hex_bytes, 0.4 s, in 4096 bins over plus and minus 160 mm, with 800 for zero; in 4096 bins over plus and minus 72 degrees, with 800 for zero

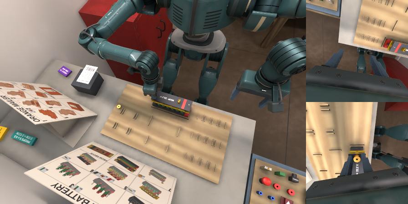R -61 591 332, 0 100 0, 19 0 98, 27. L 265 488 227, 0 100 0, -92 0 39, 80. Base. Camera 701, -10 89 44, 99 11 0

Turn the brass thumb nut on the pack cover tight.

7F67F77F47F47FB2E3C22800800800800800800458800800800
